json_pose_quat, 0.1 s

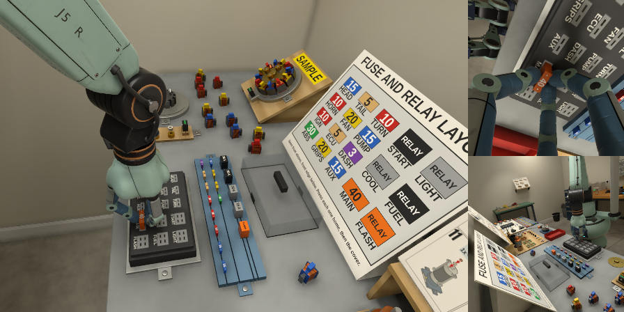R 300 188 62, -2 0 -100, 100 -9 -2, 7, tips 0 -15 146, 7 7 146, -6 7 145. Base. Camera 310 -172 520, 29 69 -66, 95 -31 9
{"arm": {"position": [0.300, 0.188, 0.062], "rotation": [0.007, -0.738, -0.674, 0.010], "gripper": 0.007, "thumb": [0.000, -0.015, 0.146], "index": [0.007, 0.007, 0.146], "middle": [-0.006, 0.007, 0.145]}, "base": [0.000, 0.000, 0.000]}

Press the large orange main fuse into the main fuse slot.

{"arm": {"position": [0.300, 0.188, 0.075], "rotation": [0.007, -0.738, -0.674, 0.009], "gripper": 0.021, "thumb": [0.000, -0.023, 0.146], "index": [0.016, 0.011, 0.146], "middle": [-0.015, 0.011, 0.145]}}
